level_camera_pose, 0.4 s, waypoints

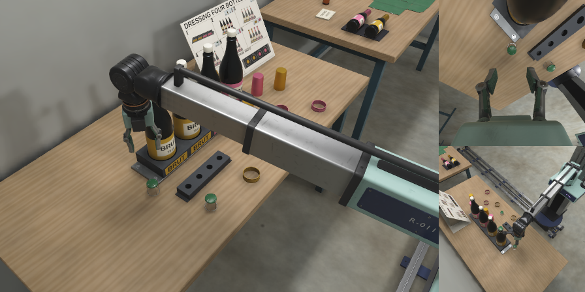R -203 714 729, 0 100 0, 99 0 16, 58. Camera 911, 0 70 71, 100 0 0
R449678432500600500599500516058

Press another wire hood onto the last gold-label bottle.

R449708432500600500599500489058
